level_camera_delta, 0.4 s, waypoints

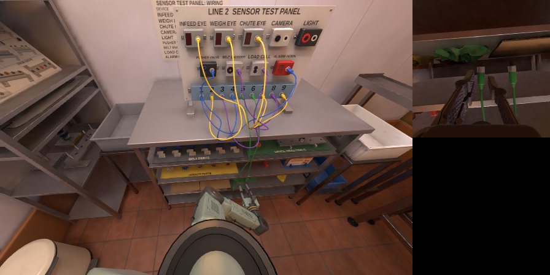R 253 905 416, -11 28 95, -99 -9 -9, 28. Base. Head 10 45. Camera 1313, 0 71 71, 100 0 0

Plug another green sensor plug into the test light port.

R500504502499500499472 E500500
